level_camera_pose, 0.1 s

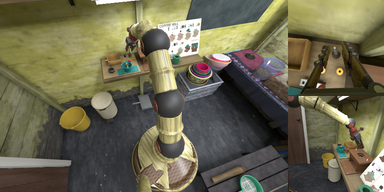R -136 607 905, -28 82 50, 88 1 48, 34. Base. Camera 1484, 0 84 54, 100 0 0
R466652476472582550588501548034 B500500500

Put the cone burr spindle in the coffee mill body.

R466652476472582551588501548000
